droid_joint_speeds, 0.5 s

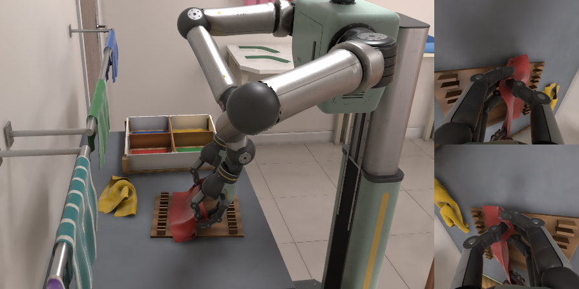R joints 91 2 -129 116 -66 -37 31, 419 -41 54, 41 -3 -91, -90 10 -41, 0, tips 0 -7 143, 23 -2 144, 0 11 148, -23 -2 144. L joints 86 33 -126 124 -53 -47 -15, 435 144 53, 41 -4 -91, 91 -10 41, 0, tips 0 8 143, 23 4 144, 0 -9 148, -23 3 144. Torso joints 807. Base. Camera 572 1188 800, -15 -89 -44, -99 15 3

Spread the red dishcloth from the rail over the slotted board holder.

[-0.12, -0.15, -0.07, 0.01, -0.15, -0.17, 0.27, 1.00, 0.000, 0.000, 0.000, 0.000, 0.000, 0.000, 0.000, 0.000, 0.000, 0.000, 0.000, 0.000, -0.20, 0.08, 0.02, 0.05, 0.08, -0.28, -0.12, 1.00, 0.000, 0.000, 0.000, 0.000, 0.000, 0.000, 0.000, 0.000, 0.000, 0.000, 0.000, 0.000, -0.002, 0.000, 0.000, 0.000]
